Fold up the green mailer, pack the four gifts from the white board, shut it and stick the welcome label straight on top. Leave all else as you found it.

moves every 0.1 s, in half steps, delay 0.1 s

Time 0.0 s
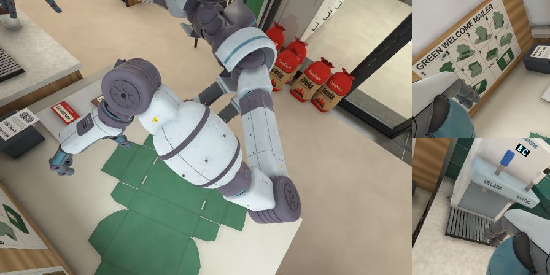C558 R359625447499600500412499453119t521486652i530630654m506630655e404637550 L452624305500600500588499548119t522514652i530370654m506370654e568628282

hold
B499500503
B496499512
B491497524
B487496537
B483495548
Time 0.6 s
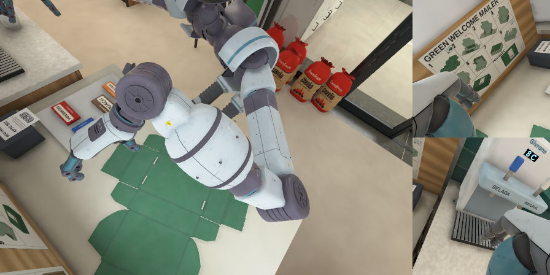C558 R362625436500600499415499447119t521486652i530630654m506630655e401637543 L464624301501600500585499553119t522514652i530370654m506370654e581628286

B480494557
B477492565
B475491572
B473490577
B472490579
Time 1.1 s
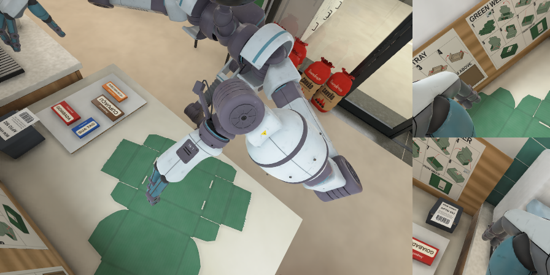C558 R382625400500600500430500428119t521486652i530630654m506630655e394637513 L514624293500600501569499572119t522514652i530370654m506370654e631628307

B472490579
B473491578
B474491575
B476492570
B479493563
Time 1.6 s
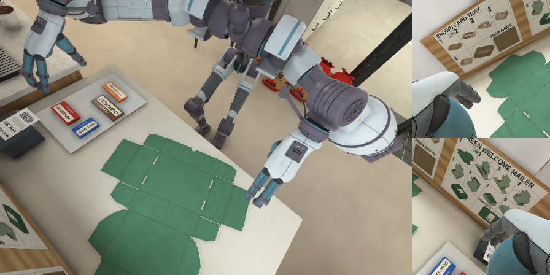C558 R415625366500600500453500412119t521486652i530630654m506630655e395637477 L571624300500600500547500588119t522514652i530370654m506370654e680628345

B482494554
B485495544
B488496533
B492498521
hold
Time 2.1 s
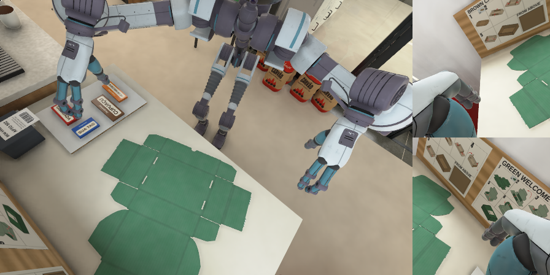C558 R436624352500600499466499406119t521486652i530630654m506630655e400637459 L600624310500600500533500594119t522514652i530370654m506370654e701628370

hold
hold
hold
hold
hold
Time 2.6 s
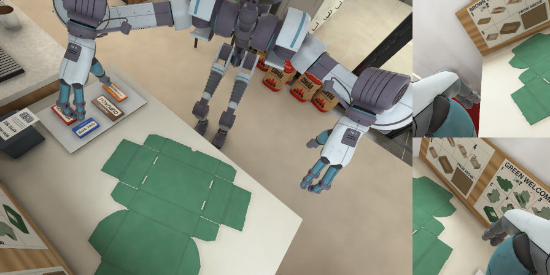C558 R436625351500600499466499406119t521486652i530630654m506630655e400637459 L600624309500600501533499594119t522514652i530370654m506370654e701628370

hold
hold
E498501
E482506
E457514
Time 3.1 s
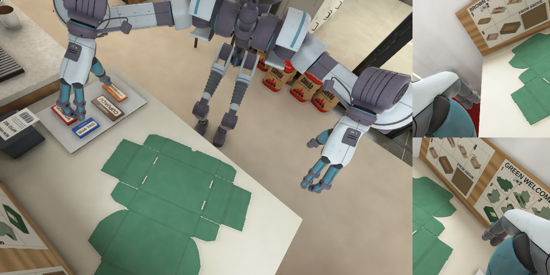C558 R436625351500600499467499406119t521486652i530630654m506630655e400637459 L600624309500600501533499594119t522514652i530370654m506370654e701628370

E435521
E432522
E451516
hold
hold
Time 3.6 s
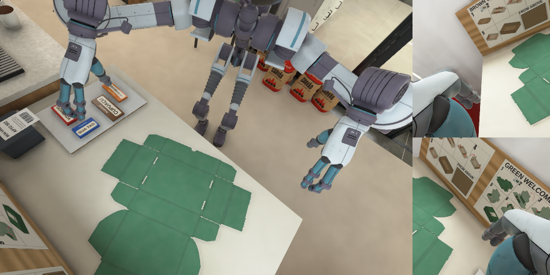C558 R436625351500600499467499406119t521486652i530630654m506630655e400637459 L600624309500600501533499594119t522514652i530370654m506370654e701628370

hold
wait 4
Li499500500m500508500
Li496500500m500532494
Li494500499m501562471
Li493500499m502563446
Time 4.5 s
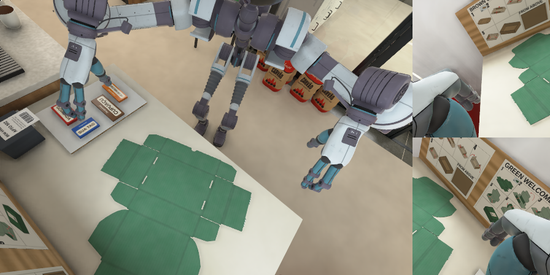C558 R436625351500600499467499406119t521486652i530630654m506630655e400637459 L600624309500600501533500594112t522514652i527371653m506393651e701628370

Lm502539452
hold
Lm501503491
Lm501501493
hold
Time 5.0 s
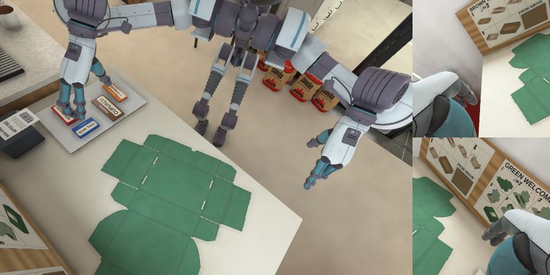C558 R436625351500600499467499406119t521486652i530630654m506630655e400637459 L600624309500600500533500594086t522514652i522370653m508446597e701628370

Lm500500497
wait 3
Ri499500500m500497500
Ri497500500m500476497
Ri494500500m501442479
Ri493500499m502432450
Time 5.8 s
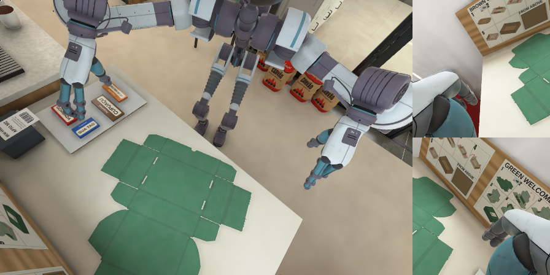C558 R436625351500600499467499406115t521486652i528629654m506614653e400637459 L600624309500600501533500594085t522514652i522370653m509446593e701628370

Rm502453445
Rm502482462
hold
Rm500500495
Rm500500498
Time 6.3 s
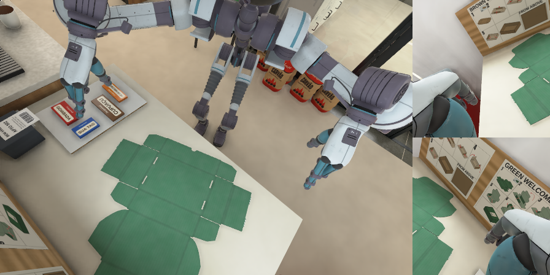C558 R436625351500600499467499406083t521486652i522625654m508554594e400637459 L600624309500600501533500594085t522514652i522370653m509446593e701628370

hold
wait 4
R503502498501500497500
R510504497500498496500
R516508495500498493500e500500500
R522512494501498490500e500498500
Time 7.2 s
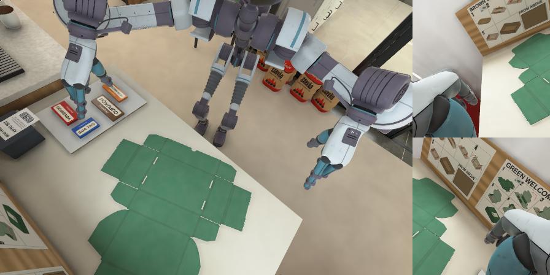C558 R438626351503600499467500405083t521486652i522625654m508554593e400637458 L600624309500600501533499594085t522514652i522370653m509446593e701628370

R527514491501498486500e500498500
R533514489500498481500
R538516489503498477500e501500497
R545518489503496475500e500498500
R549518489504496472500e500498500
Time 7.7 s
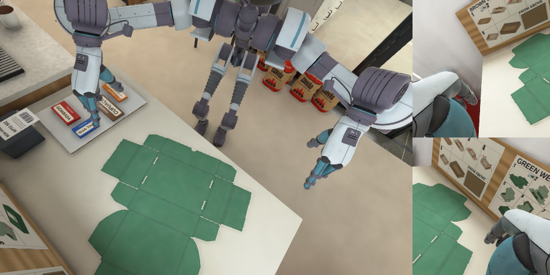C558 R448630348520598502470508405083t521486652i522625654m508554593e400637458 L600624309500600501533499594085t522514652i522370653m509446593e701628370

R555518491505498469500e500502500
R559518490507500465500e501502497
R564516490509500460500e500502500
R567514491509502457500e502504496
R569508494513504455500e500502500
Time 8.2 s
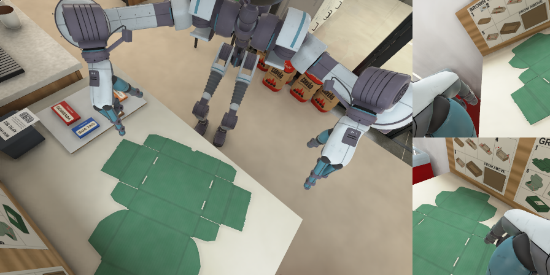C558 R465634346549586509476524406083t521486652i522625654m508554593e401638457 L600624309500600500533500594085t522514652i522370653m509446593e701628370

R570504496515506451500e500500500
R569500494518508448500e502504496
R568494492521510446500e502508496
R566488489524512443500e501504497
R560484487528514441500e500502500
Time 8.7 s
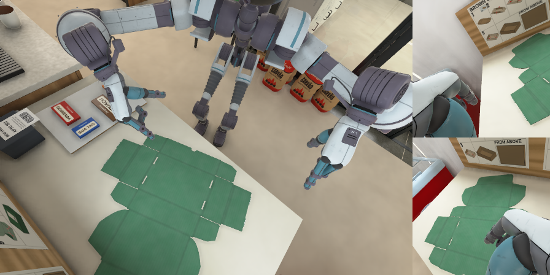C558 R485632345583553517486549414083t521486652i522625654m508554593e401638455 L600624309500600500533499594085t522514652i522370653m509446593e701628370

R554478484531516439500e502504496
R546474480537518436500e502504496
R537472473541520436500e500502500
R524472467545522436500e500504500
R513470460547524435500e502508499
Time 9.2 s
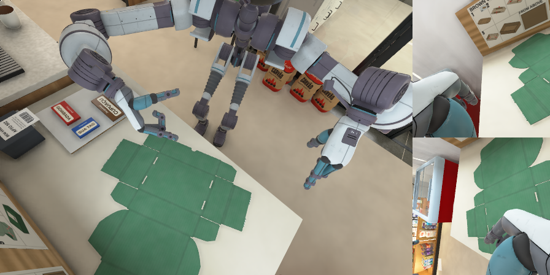C558 R498622339599495510510577437083t521486652i522625654m508554593e402639454 L600624309500600501533499594085t522514652i522370653m509446593e701628370

R500470453551526433500e501506502
R488468453552524434500e499502505
R475464454552524434500e498504508
R465458458550522435500e497506514
R454456462549520434500e496504516
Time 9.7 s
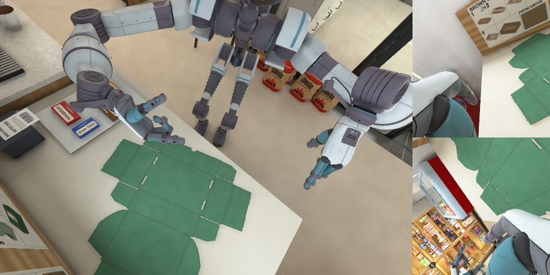C558 R493611326579444476549582470083t521486652i522625654m508554593e401640455 L600624309500600501533500594085t522514652i522370653m509446593e701628370

R443458464549520434500e494502522
R436466463550518435500e496506521
R430470465549518434500e495506524
R422472470548518432500e494504529
R417472477548518432500e493504532
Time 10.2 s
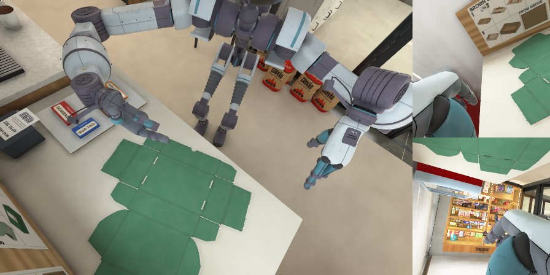C558 R475601314532430436587549490083t521486652i522625654m508554593e400640461 L600624309500600501533499594085t522514652i522370653m509446593e701628370

R418474484546516433500e493504535
R430484484547516435500
R459504478549516438500
R497528472549514445500
R526546470548510455500
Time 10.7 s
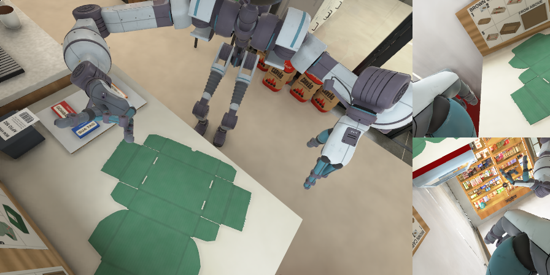C558 R459601307488460409599500487083t521486652i522625654m508554593e400643464 L600624309500600500533500594085t522514652i522370653m509446593e701628370

R543558474547508462500
R547560481548506467500e516532465
R543562486549506466500e514528466
R528556488549506466500e513516464
R512548488553508464500e510502466
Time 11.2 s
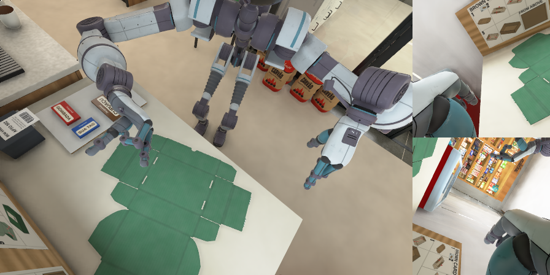C558 R468619302477509403594476475083t521486652i522625654m508554593e404650455 L600624309500600501533499594085t522514652i522370653m509446593e701628370

R501540490554510461500
R491532496554512461500
R485530502554512461500
R483530510553510464500
R482532520553510468500
